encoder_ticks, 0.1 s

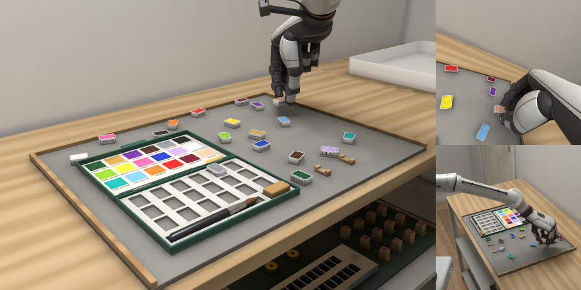R joints -15 12 103 -30 34 21, 685 143 58, 3 -2 -100, 100 -1 3, 14, tips 21 48 176, 34 84 178, 9 83 177, -14 58 85, -30 57 77. Torso joints 324. Base. Camera -175 458 339, 90 -17 -41, -19 -98 -1
1880,2182,3220,1702,2436,2292,14,21,48,176,34,84,178,9,83,177,-14,58,85,-30,57,77,324,0,0,2048

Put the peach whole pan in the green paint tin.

1872,2123,3278,1823,2403,2097,0,22,52,175,33,81,177,9,84,177,-14,59,85,-30,57,77,324,0,0,2048
